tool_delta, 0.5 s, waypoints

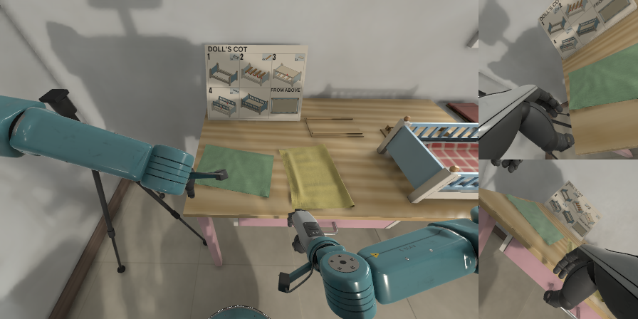R 146 507 183, 0 99 17, 1 -17 99, 36, tips 15 21 124, 21 73 126, 4 72 125. L -136 433 289, 0 100 0, 35 0 -94, 46, tips 15 -16 124, 21 -77 126, 4 -77 125. Base. Head 0 49. Camera 1313, 0 75 66, 100 0 0

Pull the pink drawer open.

R471492520473500499499t500500500i500500499m500500500 L522483497501501567500t500500500i500500500m500500500 B500500500
